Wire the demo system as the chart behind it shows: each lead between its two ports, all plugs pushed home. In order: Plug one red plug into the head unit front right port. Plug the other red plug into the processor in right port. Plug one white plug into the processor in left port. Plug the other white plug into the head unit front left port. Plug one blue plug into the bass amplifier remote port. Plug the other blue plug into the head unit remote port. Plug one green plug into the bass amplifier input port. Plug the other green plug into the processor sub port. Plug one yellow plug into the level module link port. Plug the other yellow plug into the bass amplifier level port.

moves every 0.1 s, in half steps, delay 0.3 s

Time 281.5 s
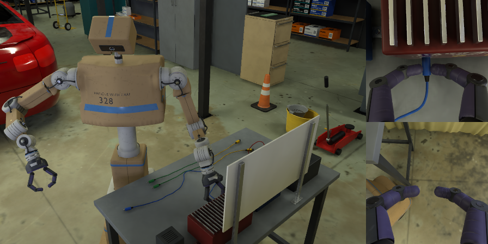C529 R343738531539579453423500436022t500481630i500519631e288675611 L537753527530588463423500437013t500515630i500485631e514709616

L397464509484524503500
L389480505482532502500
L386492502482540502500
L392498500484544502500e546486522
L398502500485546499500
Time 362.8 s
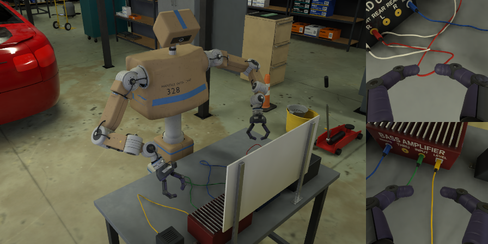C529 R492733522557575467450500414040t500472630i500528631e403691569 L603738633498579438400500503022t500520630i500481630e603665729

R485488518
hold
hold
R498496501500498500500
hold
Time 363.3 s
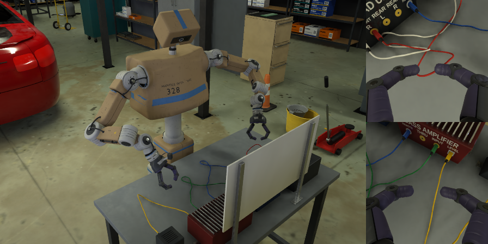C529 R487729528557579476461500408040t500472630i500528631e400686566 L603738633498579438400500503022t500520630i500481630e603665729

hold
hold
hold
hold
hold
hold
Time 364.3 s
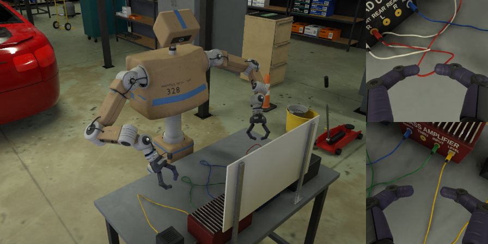C529 R487729528557579477462500407040t500472630i500528631e400685565 L603738633498579438400500503022t500520630i500481630e603665729

done
